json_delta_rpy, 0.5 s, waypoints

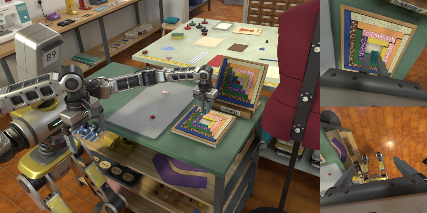R 394 -86 369, 0 0 -100, 0 -100 0, 110. L 461 560 97, 0 0 -100, 100 1 0, 18. Base. Camera 1002 -487 927, -51 65 -56, 82 57 -8

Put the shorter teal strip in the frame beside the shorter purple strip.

{"left": {"position": {"x": -16.5, "y": 0.7, "z": -56.8}, "rotation": {"roll": -0.2, "pitch": 7.0, "yaw": 0.0}, "grip": 0.00}}
